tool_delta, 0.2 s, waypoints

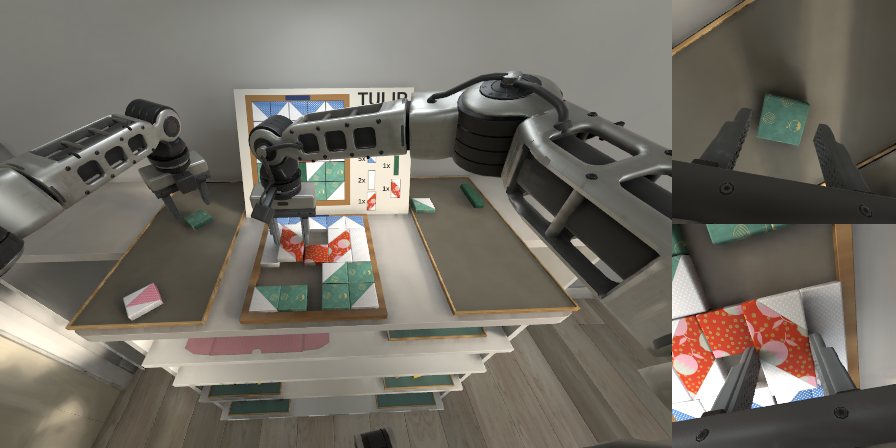R -94 362 355, -1 100 -1, -100 -1 -4, 48. L -344 354 453, -15 98 13, 66 0 75, 61. Base. Head -11 42. Camera 410, 0 67 74, 100 0 0

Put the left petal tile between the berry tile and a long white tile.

R499499502500500500488 L498501511500500500500 B500500500 E501500
